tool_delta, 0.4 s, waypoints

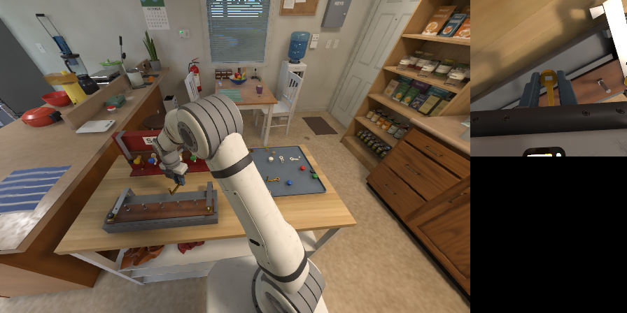R -261 590 462, 1 100 1, 94 -1 -35, 24. Base. Camera 731, 0 68 73, 100 0 0

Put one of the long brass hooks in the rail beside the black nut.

R384389498501499466495 B500500500
